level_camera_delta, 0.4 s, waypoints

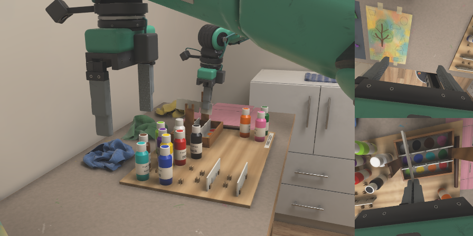R 88 287 1049, -8 100 4, 36 0 93, 2. L -73 143 480, 0 100 0, 37 0 93, 110. Base. Camera 1242, 0 30 95, 100 1 0

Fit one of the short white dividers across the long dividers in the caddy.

R501548503500500500498 L499501500500500500500 B500500500
